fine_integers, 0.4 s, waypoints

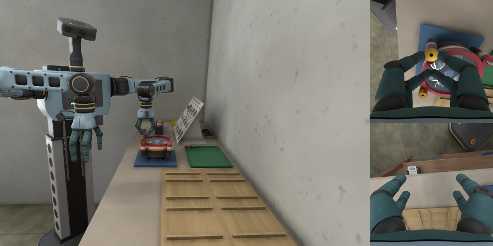R 501 -163 162, 2 0 -100, -66 75 -1, 87, tips 19 -52 131, 19 52 131, -19 52 131, -19 -52 131. L 352 200 125, 1 0 -100, 55 83 1, 18, tips 18 17 130, 19 -17 130, -19 -6 127, -19 6 127. Base. Camera 1146 -446 422, -62 75 -23, 76 65 5
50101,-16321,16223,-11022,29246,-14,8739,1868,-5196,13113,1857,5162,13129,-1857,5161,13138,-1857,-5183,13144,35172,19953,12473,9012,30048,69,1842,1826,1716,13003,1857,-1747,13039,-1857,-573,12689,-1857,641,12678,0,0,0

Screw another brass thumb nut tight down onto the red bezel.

50087,-16318,16226,-11020,29245,-4,8773,1868,-5198,13142,1857,5179,13131,-1857,5190,13140,-1857,-5193,13157,34244,19273,12426,17859,25785,25,393,1831,544,12602,1857,148,12240,-1857,64,12405,-1857,4,12396,2,17,2
